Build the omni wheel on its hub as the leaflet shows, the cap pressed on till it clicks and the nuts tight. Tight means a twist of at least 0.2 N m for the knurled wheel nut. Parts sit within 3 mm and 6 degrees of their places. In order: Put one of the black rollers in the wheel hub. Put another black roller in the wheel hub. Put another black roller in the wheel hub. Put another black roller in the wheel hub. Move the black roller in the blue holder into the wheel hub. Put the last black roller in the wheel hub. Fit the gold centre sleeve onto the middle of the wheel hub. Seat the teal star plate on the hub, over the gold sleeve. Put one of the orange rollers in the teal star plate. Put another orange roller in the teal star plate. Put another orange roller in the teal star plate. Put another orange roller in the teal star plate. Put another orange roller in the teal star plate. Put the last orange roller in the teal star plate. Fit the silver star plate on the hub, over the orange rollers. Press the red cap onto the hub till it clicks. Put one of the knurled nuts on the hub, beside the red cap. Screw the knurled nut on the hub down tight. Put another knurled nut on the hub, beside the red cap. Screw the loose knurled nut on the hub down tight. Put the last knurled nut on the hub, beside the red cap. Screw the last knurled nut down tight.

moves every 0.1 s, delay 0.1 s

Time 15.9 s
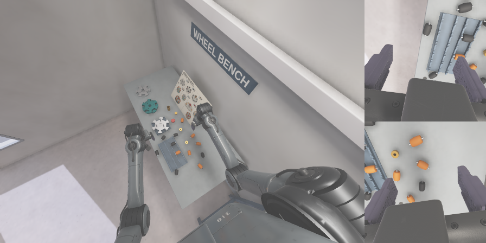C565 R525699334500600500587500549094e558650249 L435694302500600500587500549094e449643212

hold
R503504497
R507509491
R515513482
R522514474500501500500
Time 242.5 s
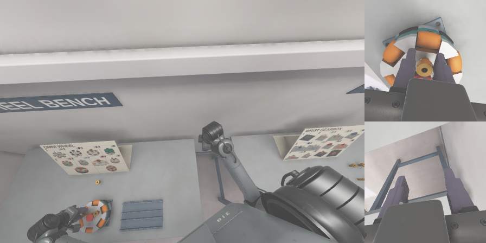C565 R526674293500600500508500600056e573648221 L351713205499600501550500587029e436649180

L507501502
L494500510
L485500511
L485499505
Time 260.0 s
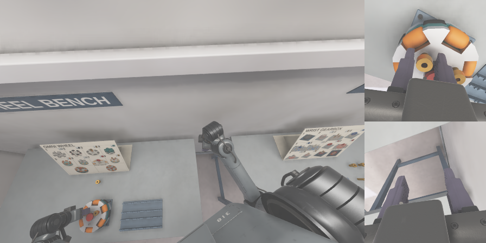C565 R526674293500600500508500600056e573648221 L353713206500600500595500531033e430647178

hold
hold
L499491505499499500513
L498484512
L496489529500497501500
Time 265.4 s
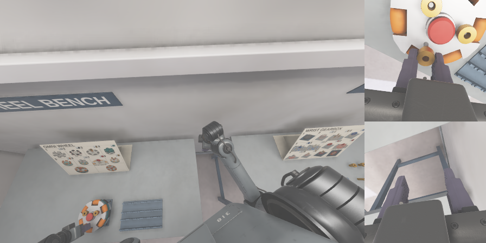C565 R526674293500600500508500600056e573648221 L363709189501600500590499543025e443650183

hold
hold
L500501501499500501500
L499503501
L500505500
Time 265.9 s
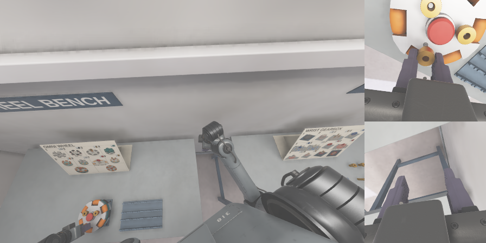C565 R526674293500600500508500600056e573648221 L363709189500600500590500543025e443650182

L500505500
L500506500
L499506500
L500504500
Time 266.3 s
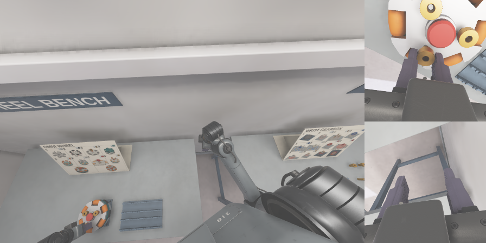C565 R526674293500600500508500600056e573648221 L363712189500600499590501543025e443650178

hold
hold
L499501500500508500500
L498501500500516500500
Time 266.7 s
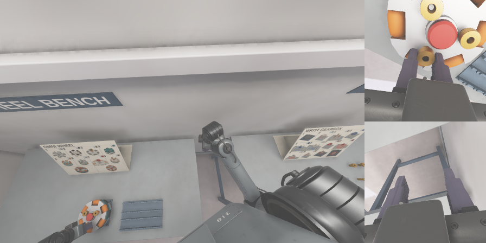C565 R526674293500600500508500600056e573648221 L363712189500600499590500543025e443650177

L498501500500519500500
L498500500500520500500e499499496
L498500500500520501500
L498500500500518500515e499500497
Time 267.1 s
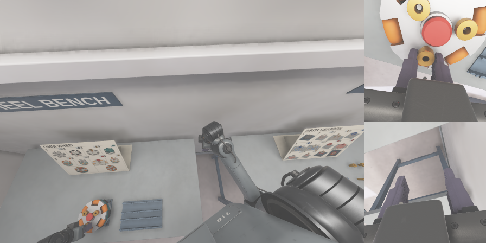C565 R526674293500600500508500600056e573648221 L362713189500600499598500518025e441650177

L499501500500511500504
hold
hold
hold
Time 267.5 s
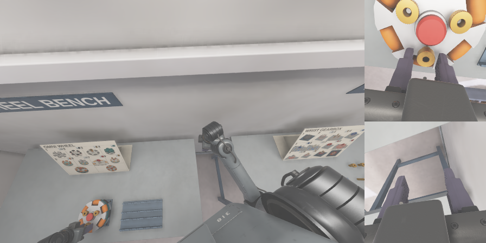C565 R526675293500600500508500600056e573648221 L362713189500600500600500501040e441650176

hold
hold
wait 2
L502500497
L505500496
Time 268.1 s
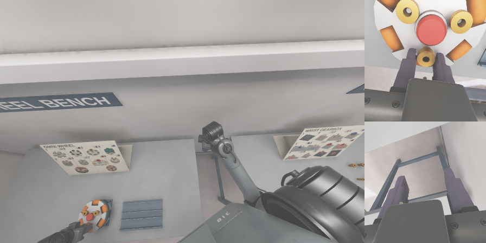C565 R526675293500600500508500600056e573648221 L362713189500600500600500501029e441650176

L504500506
L502500516500501499500
L498501514
L494501505
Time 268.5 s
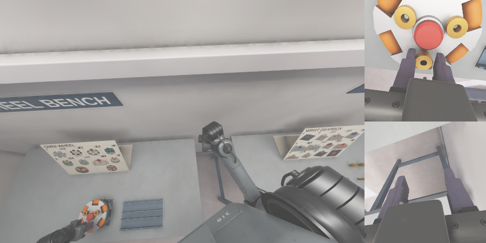C565 R526675293500600500508500600056e573648221 L362713192500600499600500500029e441650176

L494500490
L497499481
L502499485
L506499496
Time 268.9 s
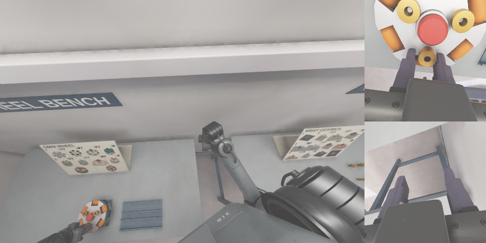C565 R526675293500600500508500600056e573648221 L361713188501600500600499500029e440650176

L505499510e510502506
L502500519
L498501516
L494501505
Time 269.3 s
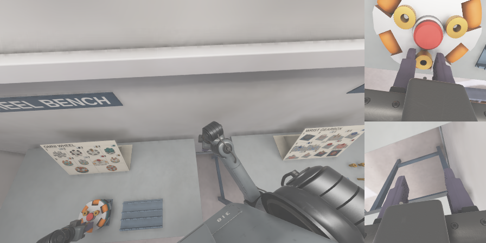C565 R526674293500600500508500600056e573648221 L362713192500600500600500500029e443650177

L494500490
L497499481
L502499485
L506499495
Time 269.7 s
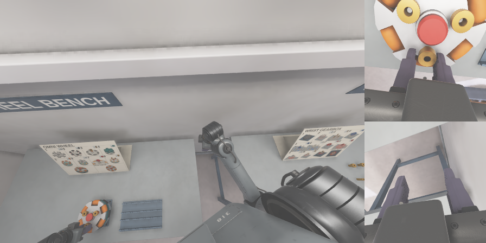C565 R526674293501600500508500600056e573648221 L361713189501600500600499500029e441650177

L506500510
L502500519
L498501516
L494501505
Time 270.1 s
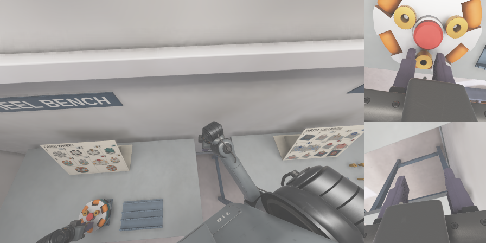C565 R526674293500600500508500600056e573648221 L362713192500600500600500500029e443650177

L494500490
L498499481
L502499485
L505499495
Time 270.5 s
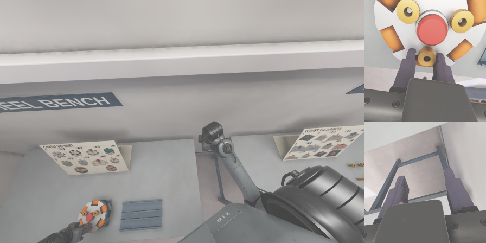C565 R526674293500600500508500600056e573648221 L361713188500600500600500500029e441650177

L506500510
L502500519
L498501515
L494501505
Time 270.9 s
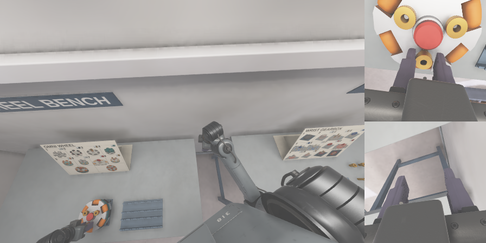C565 R526674293500600500508500600056e573648221 L362713192500600499600500500029e443650177

L494500490
L498499481
L502499485
L506499495
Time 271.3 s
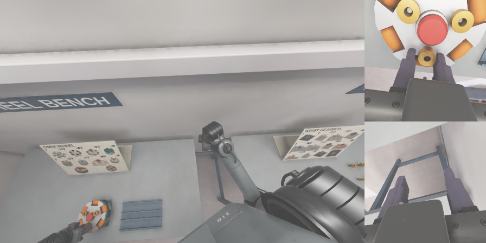C565 R526674293500600500508500600056e573648221 L361713188501600500600499500029e441650177

L505500510
L502501519
L498501515
L494501504
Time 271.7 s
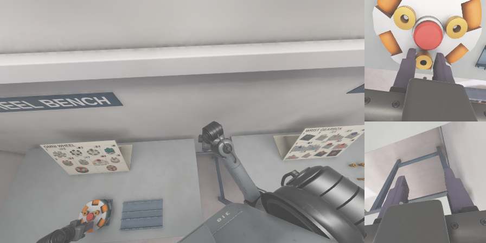C565 R526674293500600500508500600056e573648221 L362713192500600499600500500029e443650177

L494500490
L497499481
L502499485
L506499495
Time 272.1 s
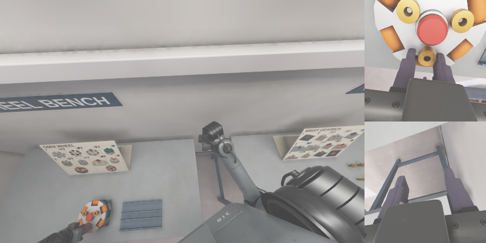C565 R526674293500600500508500600056e573648221 L361713188500600500600500500029e441650177

L506500510
L502500520
L498501516
L494501505
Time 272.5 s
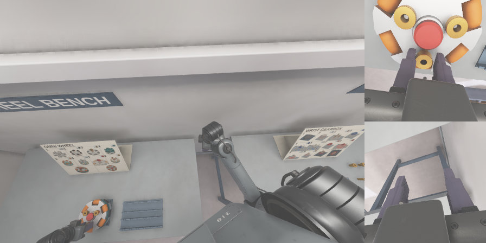C565 R526674293500600500508500600056e573648221 L362713192500600499600500500029e443650177

L493500490
L498499481
L502499484
L506499495
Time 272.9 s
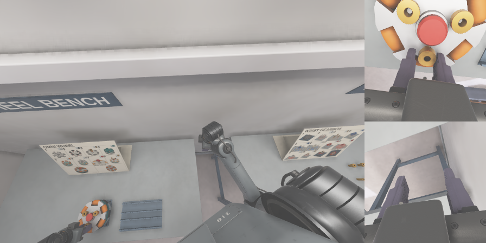C565 R526674293500600500508500600056e573648221 L361713188501600500600499500029e441650177

L506500510
L502500519
L497501515
L494501505
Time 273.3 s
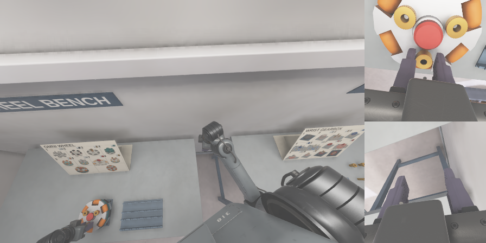C565 R526674293500600500508500600056e573648221 L362713192500600500600500500029e443650177

L494500490
L498499482
L499499487
L501499498
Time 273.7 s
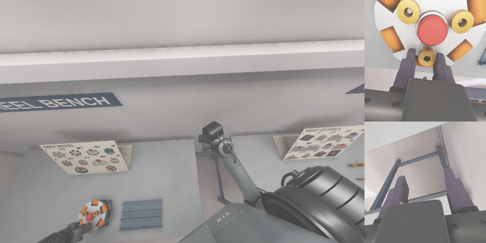C565 R526674293500600500508500600056e573648221 L361713188501600500600499500029e441650177

L501499503
L501500502
hold
hold
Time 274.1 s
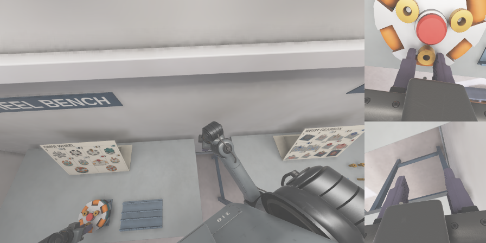C565 R526674293500600500508500600056e573648221 L362713189500600500600500500029e442650177

hold
L503500497501499500500
L505500497
L504500507
L502501517
